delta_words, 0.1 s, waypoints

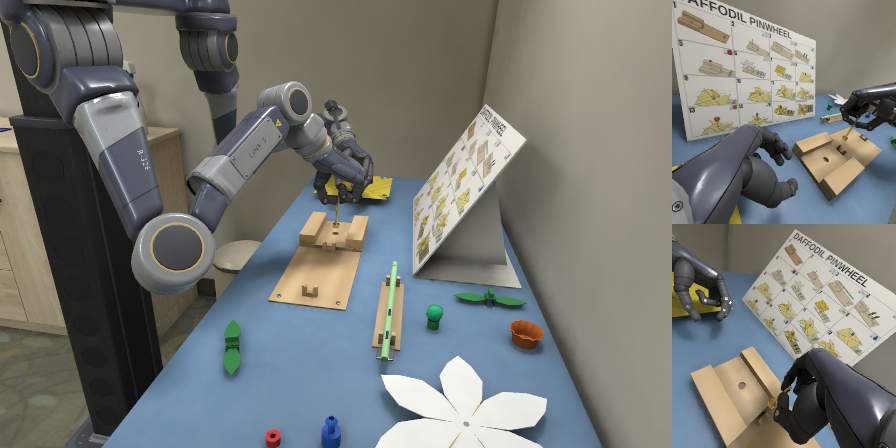R 14 302 794, -5 98 17, 96 0 28, 0, tips 17 36 106, 19 53 108, 7 44 71, -10 41 63, -21 40 57. L 36 326 1008, -33 62 -71, -91 0 42, 26, tips 15 -26 125, 24 -68 125, 6 -67 125, -10 -41 66, -21 -39 60. Base. Camera 1182, 1 39 92, 100 -3 0

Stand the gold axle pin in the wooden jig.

R left 5 down 25 away 65 cw 1t500502499i500499499m500500500r500500500l500500500 L up 1 tipaway 0 close 2t500499499i500500500r500501499l500500499 B500500500
